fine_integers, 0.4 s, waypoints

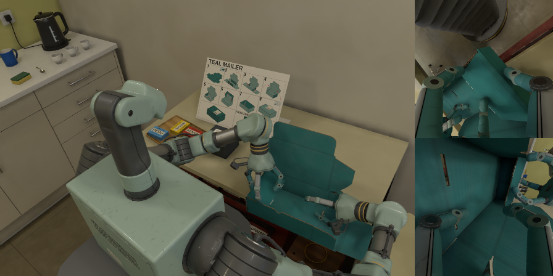R 540 -138 46, 4 90 -44, 38 39 84, 73, tips 0 -38 145, 40 24 146, -40 26 147. L 454 21 78, -23 -23 -95, 10 96 -26, 77, tips 0 49 147, 43 -23 149, -37 -22 143. Base. Camera -177 -408 951, 53 56 -63, 66 -74 -11
53991,-13838,4557,-5145,-24723,-15577,7254,0,-3847,14498,4040,2388,14617,-3981,2575,14677,45351,2078,7786,-1894,-28984,3717,7737,0,4909,14655,4250,-2329,14929,-3661,-2158,14296,0,0,0

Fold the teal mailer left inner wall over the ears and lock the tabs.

53681,-13812,3010,-5092,-24657,-15466,8093,0,-6118,14625,4067,2417,14620,-3161,1757,14597,47627,2228,7786,2202,-31303,2968,7409,0,4719,14577,3716,-2128,14892,-3783,-2083,14359,2,2,0
